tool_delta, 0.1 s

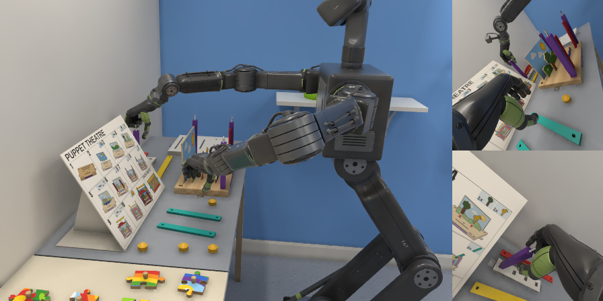R -319 438 1437, -9 100 1, -99 -9 11, 26, tips 15 18 124, 15 75 126, 7 43 74, -10 41 66, -22 39 60. L -64 491 1140, -21 90 37, 43 43 -79, 45, tips 15 -17 124, 21 -77 125, 4 -77 125, -12 -78 122, -27 -79 109. Base. Camera 1413, 1 32 95, 100 -2 0

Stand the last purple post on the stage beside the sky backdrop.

R500500500500500500493t500505500i499494500m500500500r500500500l500500500 L500500500500500500501t500500500i500500500m500500500r500500500l500500500 B500500500
